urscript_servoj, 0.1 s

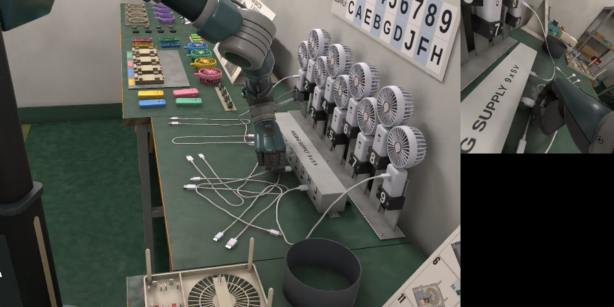R joints 28 56 -65 62 -124 91 -4, 305 -525 811, -5 -20 -98, -94 -31 11, 0, tips 17 39 106, 19 54 108, 7 44 71, -10 41 63, -21 40 56. Torso joints 878. Base. Camera -738 -602 1470, 85 17 -51, 22 -97 4
servoj([0.4896, 0.9729, -1.1396, 1.0807, -2.1671, 1.5920, -0.0713])
rq_move(255)
set_thumb([0.017, 0.039, 0.106])
set_index([0.019, 0.054, 0.108])
set_middle([0.007, 0.044, 0.071])
set_ring([-0.010, 0.041, 0.063])
set_little([-0.021, 0.040, 0.056])
set_torso([0.878])
set_base([0.000, 0.000, 0.0000])

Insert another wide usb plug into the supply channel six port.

servoj([0.4954, 0.9688, -1.1405, 1.0646, -2.1683, 1.5898, -0.0832])
set_thumb([0.018, 0.044, 0.104])
set_index([0.020, 0.050, 0.106])
set_middle([0.007, 0.044, 0.070])
